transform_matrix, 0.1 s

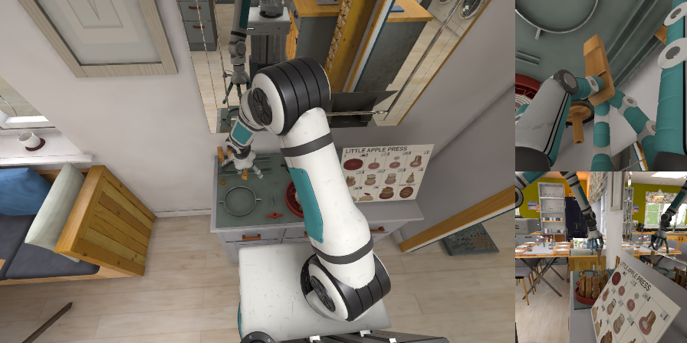R 576 188 222, 26 -5 -96, 88 -40 26, 6, tips 0 -10 145, 97 -31 142, 6 10 145, -6 10 145, -90 -29 145. Base. Camera 13 183 1017, 55 -5 -83, -9 -100 0
matrix: 0.394 0.880 0.264 0.576 0.917 -0.396 -0.047 0.188 0.063 0.261 -0.963 0.222; gripper: 0.006; thumb: 0.000 -0.010 0.145; index: 0.097 -0.031 0.142; middle: 0.006 0.010 0.145; ring: -0.006 0.010 0.145; little: -0.090 -0.029 0.145
base: 0.000 0.000 0.000

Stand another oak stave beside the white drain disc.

matrix: 0.528 0.822 0.215 0.546 0.847 -0.528 -0.063 0.140 0.061 0.215 -0.975 0.231; gripper: 0.009; thumb: 0.000 0.016 0.125; index: 0.100 -0.032 0.140; middle: -0.005 -0.010 0.130; ring: 0.005 -0.010 0.130; little: -0.089 -0.029 0.145
